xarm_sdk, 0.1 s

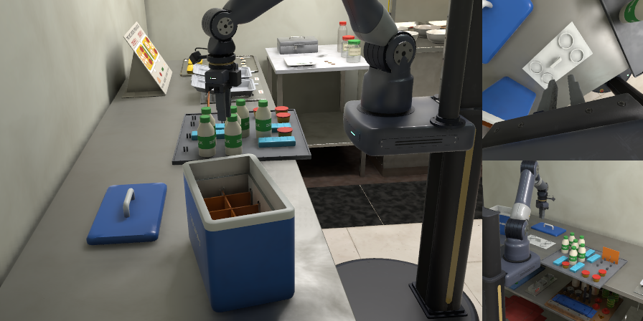R 536 184 215, 0 0 -100, -39 -92 0, 22. Base. Camera 548 1459 629, -4 -92 -39, -100 6 -4
arm.set_servo_cartesian([535.5, 183.6, 215.1, -179.8, 0.0, -23.2])
arm.set_gripper_position(169)
base.move(0.0, 0.0, 0.0)

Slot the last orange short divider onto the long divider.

arm.set_servo_cartesian([541.0, 127.3, 210.3, -179.9, 0.0, -29.2])
base.move(0.0, 0.1, 0.0)
